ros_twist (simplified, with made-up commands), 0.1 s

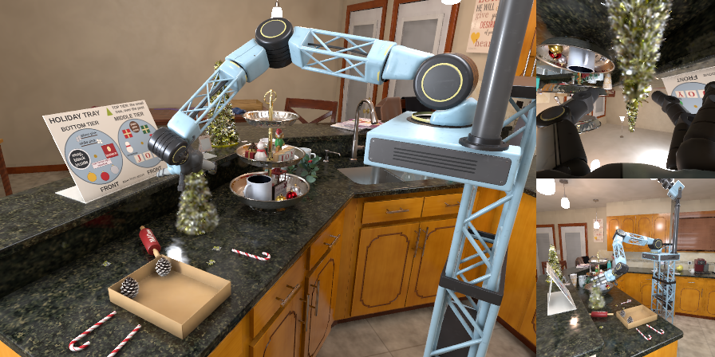R 785 181 260, 40 -75 -53, 89 46 1, 92, tips 0 -59 176, 30 125 157, 0 56 178, -30 125 157. Base. Camera -94 1044 681, 52 -78 -35, -83 -56 1

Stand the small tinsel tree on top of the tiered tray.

twist: {linear: {x: 0.070, y: -0.003, z: -0.072}, angular: {x: 0.08, y: -0.01, z: -0.19}}
gripper: {position: 0.094}
thumb: {thumb_x: 0.000, thumb_y: 0.000, thumb_z: 0.000}
index: {index_x: 0.000, index_y: 0.000, index_z: 0.000}
middle: {middle_x: 0.000, middle_y: 0.017, middle_z: 0.000}
ring: {ring_x: 0.000, ring_y: 0.000, ring_z: 0.000}
cmd_vel: {linear: {x: 0.000, y: 0.000}, angular: {z: 0.00}}
